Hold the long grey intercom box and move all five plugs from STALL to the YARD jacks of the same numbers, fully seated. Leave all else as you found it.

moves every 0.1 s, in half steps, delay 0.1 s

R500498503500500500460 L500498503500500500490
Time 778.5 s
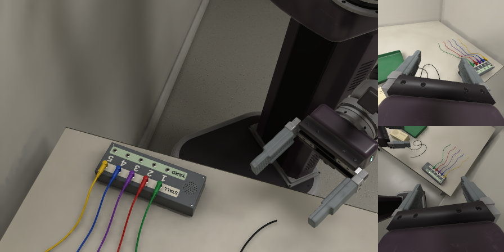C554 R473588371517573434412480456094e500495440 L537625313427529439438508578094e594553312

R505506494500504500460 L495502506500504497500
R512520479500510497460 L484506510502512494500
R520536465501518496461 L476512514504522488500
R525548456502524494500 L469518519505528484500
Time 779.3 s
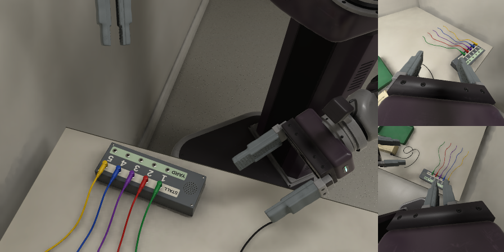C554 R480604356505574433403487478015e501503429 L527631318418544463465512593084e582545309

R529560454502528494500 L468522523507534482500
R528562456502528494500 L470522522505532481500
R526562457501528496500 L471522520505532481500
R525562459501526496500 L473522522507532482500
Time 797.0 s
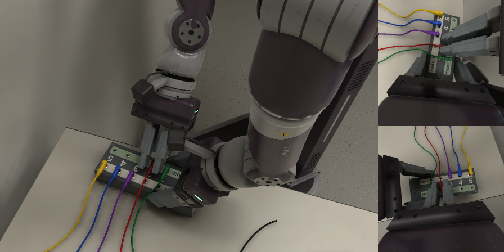C554 R491652338477578442407500537014e517557418 L496658335440576524537500593065e529545315

R478484480501502498500
R465492483505502497500
R459498488507502498500
R468508492506500499500
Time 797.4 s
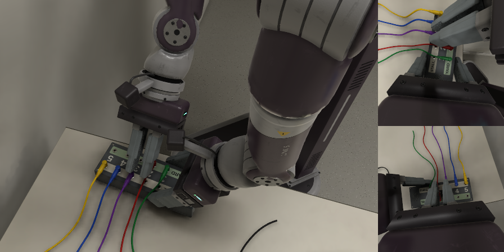C554 R485649335477580444407500538014e514553412 L496658335440577524537500593065e529545316

R481516495504500498500
R492518497
R497516498
R498510499 L499520504
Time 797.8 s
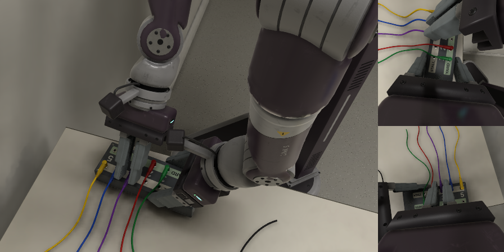C554 R482653333478582446407500538014e510553408 L496658335440577524537500593065e529545316

R500504500
hold
hold
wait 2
R497500498
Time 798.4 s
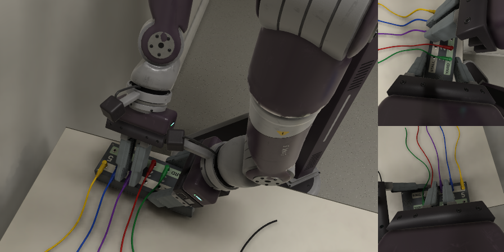C554 R482654333478581446407500538014e510555408 L496658335440577524537500593065e528545316

hold
hold
R499500502
R499500502500500500486
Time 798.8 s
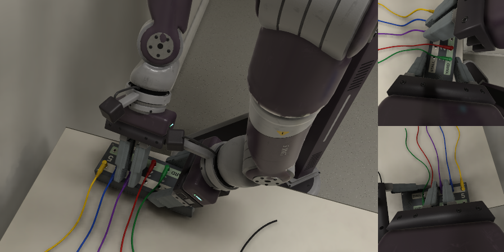C554 R482654333478581446408500538014e510555408 L496658335441577524537500593065e528545316

hold
hold
hold
R499498502
R500492503
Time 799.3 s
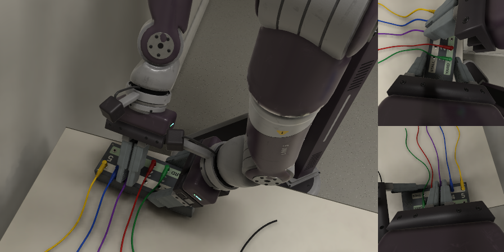C554 R482654333478581446408500538007e510555408 L496659335441577524537500593065e528545316

R500486503
R499480502
R499476502
R500476503
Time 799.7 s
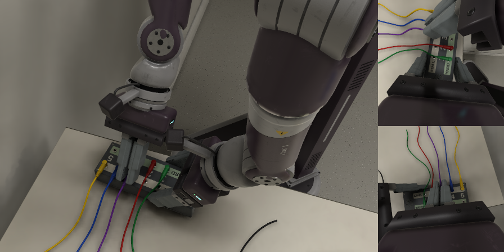C554 R482651333478581446407500538007e510553408 L496659335441577524538500593065e528545316

R503484512 L500518503
R509494527500500500500 L500514503
R511502534 L500512503
R512506533
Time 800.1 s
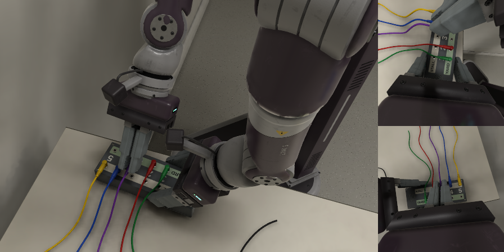C554 R483649337478581446408500538007e511550411 L496659335441577524538500593065e528545316

R510506523
R506504512
hold
hold
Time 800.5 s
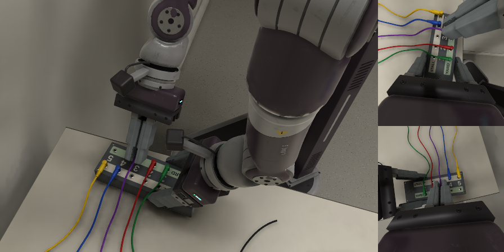C554 R485649341478581446407500538007e513551416 L496659335441577524538500593065e528545316

R499500502
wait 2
R500502503496500502500
R502504504493500502500
R500508503
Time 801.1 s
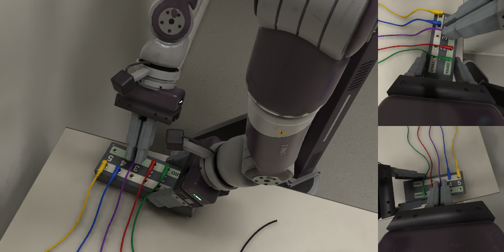C554 R485650341477580445408500538007e513552417 L496659335441577524538500593065e528545316

R500512500
R500518503 L500512503500498497500
R499520504
R499524504
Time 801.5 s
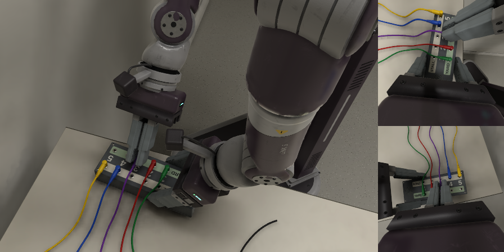C554 R485652341477579443408500538007e514556419 L496659335441577524537500593065e528545316

R501526506
R501524506
hold
R501516506
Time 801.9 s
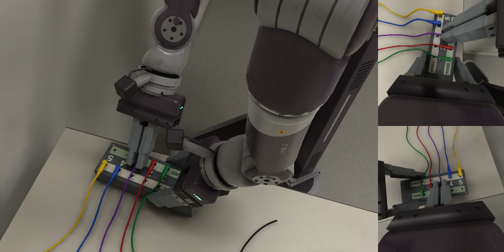C554 R485654341477579443408500538007e514558419 L496659335441577524537500593065e528545316

hold
hold
R499510504
R499502504503500500510
R499502504503500500507
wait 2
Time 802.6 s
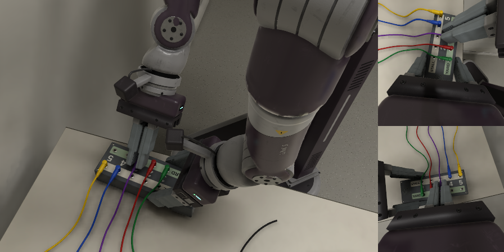C554 R485654341477579444408500538007e514558419 L496659335441577524537500593065e528545316

hold
hold
R500496500
R498486493 L500518503498500496500
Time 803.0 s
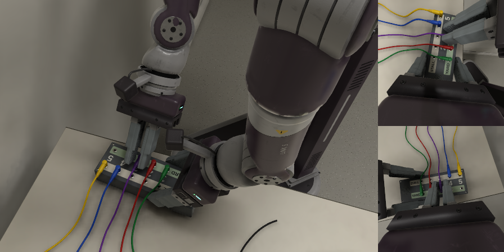C554 R485654342477580444408500538014e514558419 L496659335441577524537500593065e528545316

R494476488 L500522503498500493500
R487478484 L500524503
R478486480503500500500
R467494481505500497500
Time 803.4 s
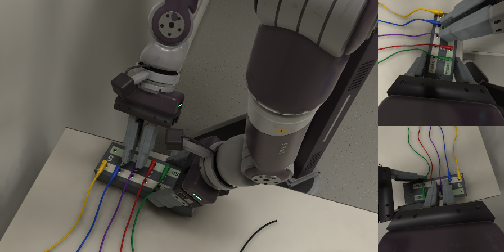C554 R484650339477579444407500538014e513554417 L496659335441577523537500593065e528545316

R460500486508500496500
R469508491
R481516495
R492518497501500498500
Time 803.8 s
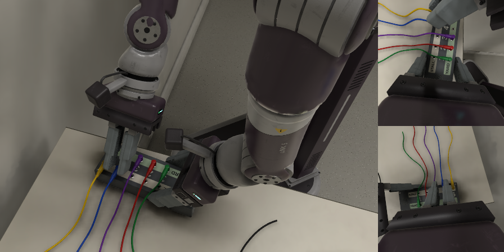C554 R477650336478582447407500538014e507551409 L496659335441578523537500593065e528545316

R497516498
R500512500
hold
hold
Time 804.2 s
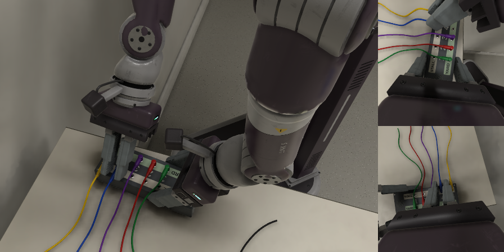C554 R476653336479583448407500538014e506554408 L496659335441578523537500593065e528545316

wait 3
R498502499
R500502497
hold
hold
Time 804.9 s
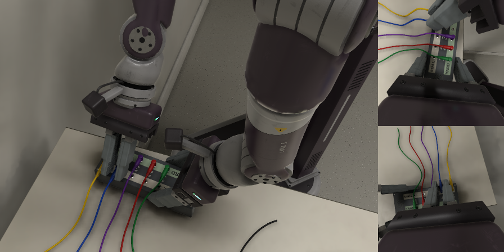C554 R476654336479583448407500538014e506554408 L496659335442578523537501593065e528545316

hold
hold
R497500500500500500486
hold
R498500499
